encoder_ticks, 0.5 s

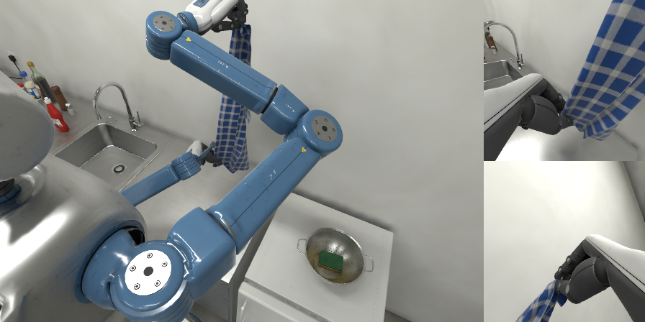R joints 91 19 -63 116 -3 -112 62, 764 -49 866, 81 -25 -52, 50 -16 85, 0, tips 21 48 175, 33 65 176, 9 66 177, -15 61 80, -31 59 72. L joints 19 9 -43 117 -27 -95 110, 706 16 284, 57 -35 -74, -51 -86 1, 0, tips 21 -55 178, 33 -72 179, 12 -73 178, -14 -61 79, -31 -59 72. Torso joints 636. Camera -10 -437 1149, 63 29 -72, 45 -89 3
3088,2268,1327,3367,2010,768,2754,0,21,48,175,33,65,176,9,66,177,-15,61,80,-31,59,72,2260,2147,1553,3375,1739,962,3295,0,21,-55,178,33,-72,179,12,-73,178,-14,-61,79,-31,-59,72,636

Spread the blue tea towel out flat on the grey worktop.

3067,2306,1360,3385,2054,815,2748,0,24,76,165,29,54,171,7,54,169,-15,62,79,-30,59,73,2325,2193,1580,3424,1836,906,3167,0,25,-93,161,28,-53,171,7,-56,168,-14,-60,80,-30,-59,73,636
